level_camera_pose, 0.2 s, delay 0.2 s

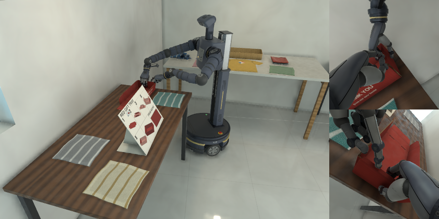R -182 886 2005, 0 100 0, -26 0 -97, 5, tips 15 41 122, 21 60 125, 4 61 124, -13 59 121, -28 61 110. L -85 856 1947, -32 94 14, 87 34 -36, 0, tips 33 -78 95, 29 -110 121, 6 -40 64, -9 -38 58, -22 -38 55. Base. Camera 1703, -1 50 87, 100 1 0
R455721751500600500474500403005t500500500i500500500m500500500r500500500l500500500 L479714737468594514587534464000t500500500i500500500m500500500r500500500l500500500 B500500500

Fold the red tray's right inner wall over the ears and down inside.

R455722751500600500474500403000t501513495i499490496m500498499r500496499l500499500 L479716737469594513587534464000
